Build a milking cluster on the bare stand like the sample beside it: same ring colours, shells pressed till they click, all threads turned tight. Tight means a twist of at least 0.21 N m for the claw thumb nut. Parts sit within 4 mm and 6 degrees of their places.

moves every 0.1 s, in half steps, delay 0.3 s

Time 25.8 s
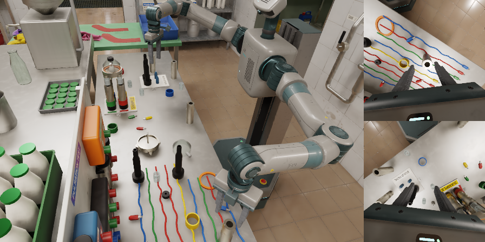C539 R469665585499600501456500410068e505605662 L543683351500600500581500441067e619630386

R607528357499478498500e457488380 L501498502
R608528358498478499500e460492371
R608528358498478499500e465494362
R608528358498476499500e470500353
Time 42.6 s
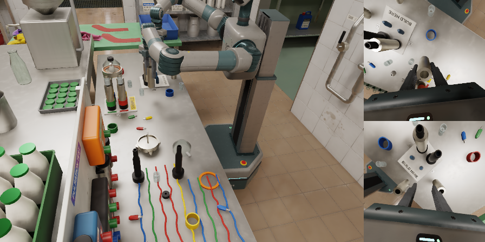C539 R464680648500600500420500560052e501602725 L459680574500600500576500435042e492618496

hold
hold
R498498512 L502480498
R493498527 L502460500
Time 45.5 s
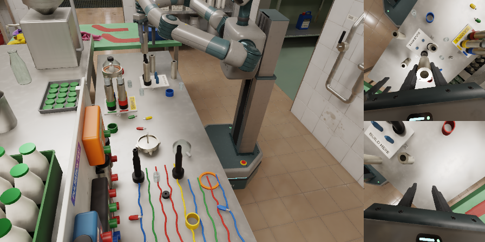C539 R448680694500600500420500560052e518611743 L445651630500600500452500412042e488603558

L500518500
L500536500
L500552498e490532498
L501568496e489538492
L503580496e488544489
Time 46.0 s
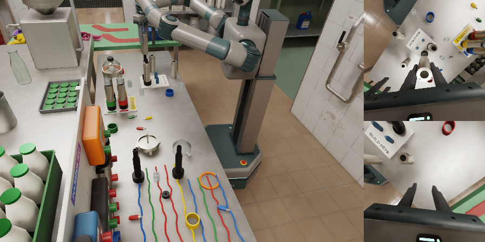C539 R448680694500600500420500560052e518611743 L445653630500600500452500412042e487604558

L503588496e487552491
L504594499e487560493
L502602498e489562494
L502606498
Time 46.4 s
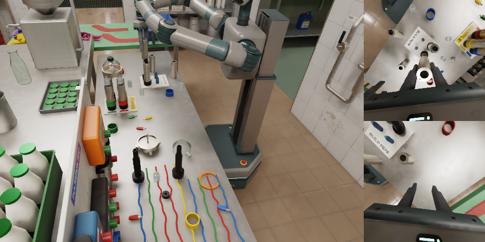C539 R448680694500600500420500560052e518610743 L445666630500600500452500412042e485611556

L504600499
L504586499
L504568499
L503552496
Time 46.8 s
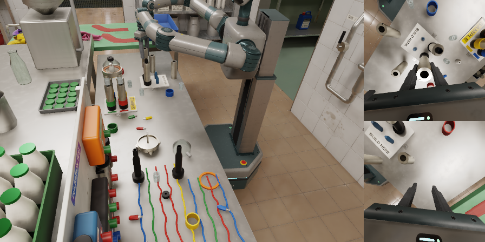C539 R448680694500600500420500560052e518610743 L445683630500600500452500412042e484620554

L502540498
L503532496
R502498498 L502528498
hold
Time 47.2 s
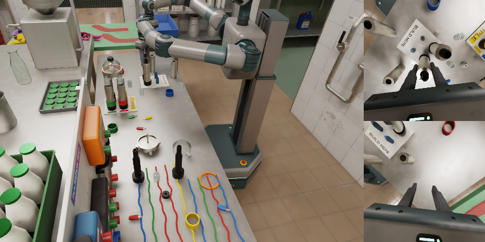C539 R448680694500600500420500560052e518610743 L445692630500600500452500412042e483626554

hold
hold
L502528498500500500500
hold
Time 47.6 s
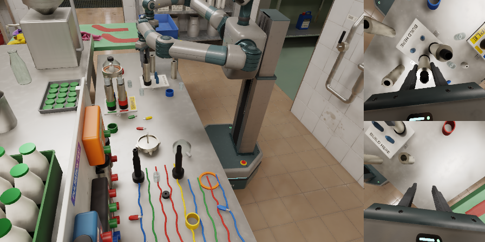C539 R448679694500600500420500560052e517610743 L445692630500600500452500412042e483627554

L502520498
L502506498
L504500499500500500510
L504498499
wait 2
L505484497
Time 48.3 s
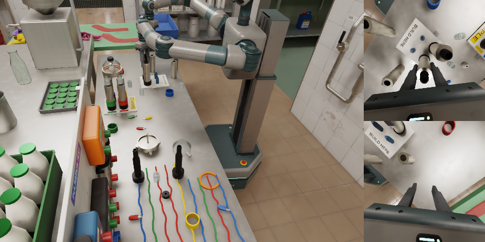C539 R448680694500600500420500560052e517611743 L445694630500600500452500412052e483627554

L502472498e502480509
L500444498
L500412498
R503490496 L504378493
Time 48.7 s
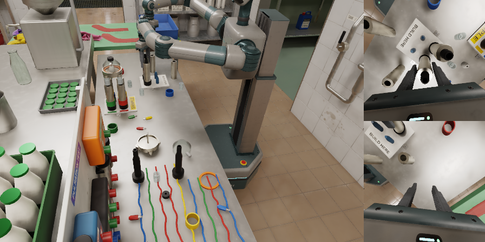C539 R448679694500600500420500560052e518610743 L445691630500600500452500412052e483626553

R503474495 L507354485
R511462478 L515360456e509420473
R520456449 L525388413
R534472413 L537428373500500500504
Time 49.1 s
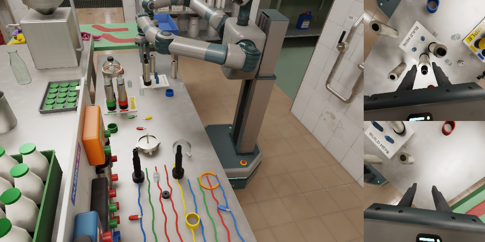C539 R448679694500600500420500560052e518610743 L445675630500600500452500412052e484616554

R545498378e462478464 L545466344
R552524360500500500524e450482453 L548488332
R556540350e443484446 L548500328
R559546349 L550506329
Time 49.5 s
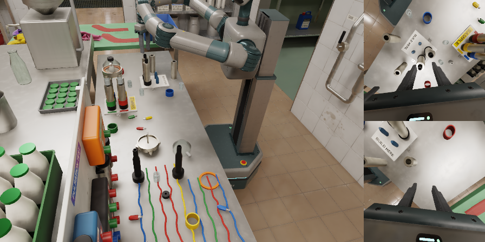C539 R451674686500600500420500560052e515607740 L448661617499600500452500412056e485608536

R561548349 L552506329e541512337
R561548347 L552506329
R559548347 L550506329
R559548347e417500392 L550506329
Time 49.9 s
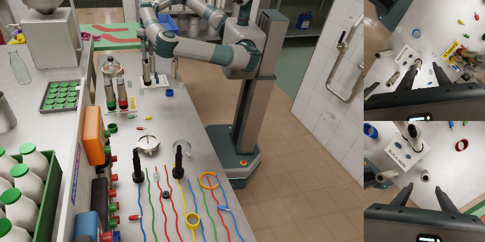C539 R459680662500600500420499560076e505604731 L456661590499600501452500412056e489609509

R559550347e418500378 L550506329
R559548347 L550506329498500498500
R559548347 L552506329
R559548349 L552506329
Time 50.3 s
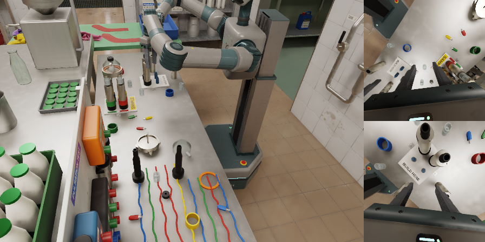C539 R469689635500600500420500560076e493604715 L464662560499600501452500412056e499612484

R559548349e437520347 L550504330e613522382
R557546356e448520349 L550504330
R551542367 L550504332
R545542387 L550504332
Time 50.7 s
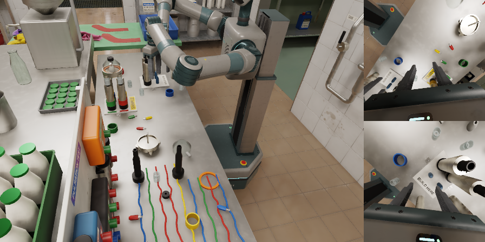C539 R478697611500600500420500560076e481605692 L472663532499600501452500412056e516616462

R536544411 L549504334
R524544440 L549502334
R515540466 L549502334
R509528485 L549502334
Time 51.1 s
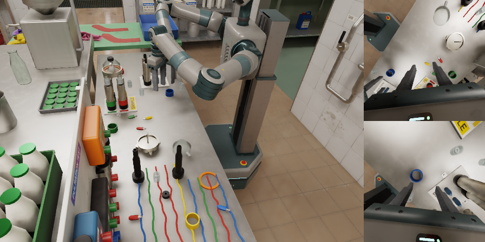C539 R486704591500600500420500560076e475609670 L479664505499600501452500412056e536620446

L549502334
R502506500 L549504334
L550504332
L550504332
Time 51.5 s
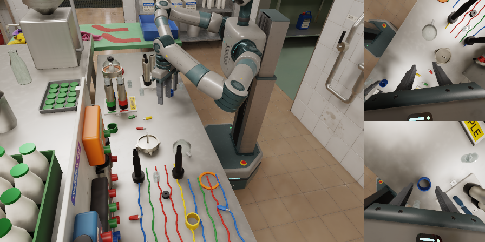C539 R487709586500600500420500560076e474613665 L486664481499600501452500412056e556624437

L550502332
L548502340
L544502352
L538508371
